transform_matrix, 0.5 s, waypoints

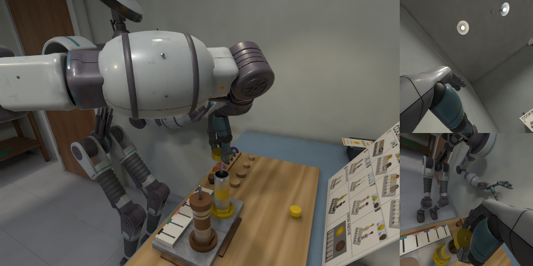R 645 -191 249, 1 -1 -100, -65 76 -2, 45, tips 22 23 153, 34 89 155, 9 89 154. L 477 313 249, 100 -1 -2, -2 9 -100, 119, tips 21 14 152, 30 -130 154, 6 -130 154. Base. Camera 876 -690 543, -47 79 -40, 87 49 -5
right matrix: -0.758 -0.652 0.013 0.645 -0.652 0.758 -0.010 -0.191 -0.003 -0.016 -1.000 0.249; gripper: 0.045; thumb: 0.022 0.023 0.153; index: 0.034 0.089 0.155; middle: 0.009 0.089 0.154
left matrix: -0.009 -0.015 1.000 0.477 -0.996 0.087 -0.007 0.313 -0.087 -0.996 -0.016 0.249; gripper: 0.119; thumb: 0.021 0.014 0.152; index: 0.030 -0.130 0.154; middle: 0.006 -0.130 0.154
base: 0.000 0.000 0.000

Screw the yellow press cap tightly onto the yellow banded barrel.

right matrix: -0.757 -0.651 0.057 0.645 -0.651 0.759 0.025 -0.191 -0.059 -0.018 -0.998 0.228; gripper: 0.030; thumb: 0.024 0.040 0.151; index: 0.033 0.080 0.153; middle: 0.009 0.081 0.152
left matrix: -0.009 -0.016 1.000 0.477 -0.996 0.087 -0.007 0.313 -0.087 -0.996 -0.016 0.249; thumb: 0.021 0.013 0.152
